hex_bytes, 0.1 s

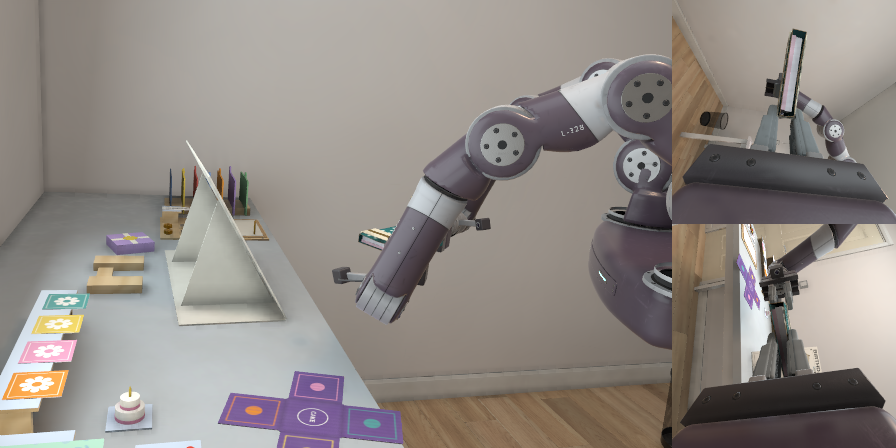R 190 303 1143, -51 2 -86, 0 -100 -2, 15. L 158 305 1032, 28 -3 96, 0 -100 -3, 21. Base. Camera 1278, 2 25 97, 100 -9 0

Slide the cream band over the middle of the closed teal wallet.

800800800800800800E5F7CB7FE863800800800D15800800800
